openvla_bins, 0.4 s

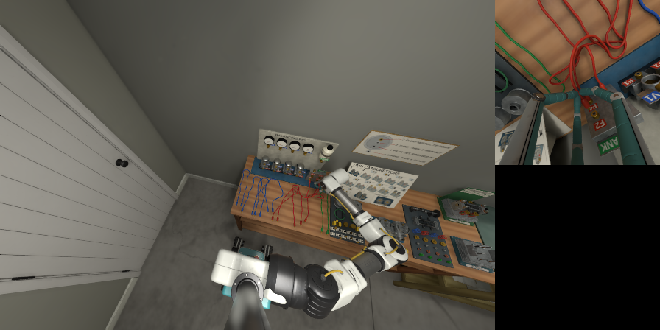R 510 158 1163, 6 32 94, -20 -92 33, 1, tips 0 -4 199, 10 5 200, -4 2 201. Base. Camera 1183, -1 -51 -86

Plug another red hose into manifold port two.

128 117 132 128 128 128 61 128 128 128 128 128 128 128 128 128 128 128 128
